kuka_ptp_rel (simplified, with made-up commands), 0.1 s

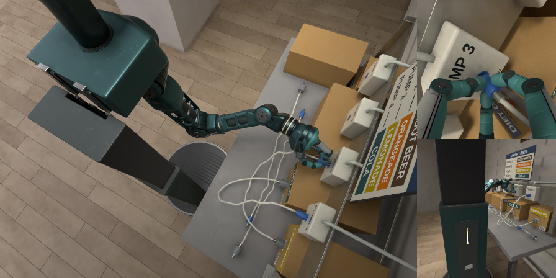R joints 65 9 112 124 39 41, 184 -524 254, -15 -82 -56, 0 56 -83, 12, tips 0 -8 147, 14 8 150, -16 9 151. Torso joints 716. Base. Camera -121 -364 1028, 23 26 -94, 50 -86 -11

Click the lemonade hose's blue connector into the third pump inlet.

PTP_REL {A1 0.20, A2 0.55, A3 -0.66, A4 0.26, A5 0.01, A6 -0.19}
GRIP(21.5)
